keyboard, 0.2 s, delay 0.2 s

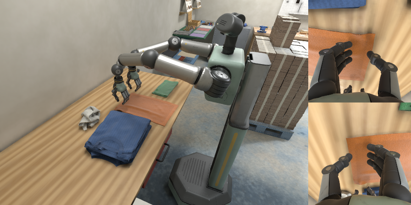R -140 698 1253, 5 100 -1, 93 -5 -36, 37, tips 0 -28 145, 23 26 147, 0 26 147, -23 26 147. L -213 701 1068, 5 100 -2, -93 5 37, 37, tips 0 28 145, 23 -27 147, 0 -27 147, -23 -27 147. Base. Camera 1635, 2 55 83, 100 -3 0

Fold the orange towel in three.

R> a2 f19 L> a5 f18 w2
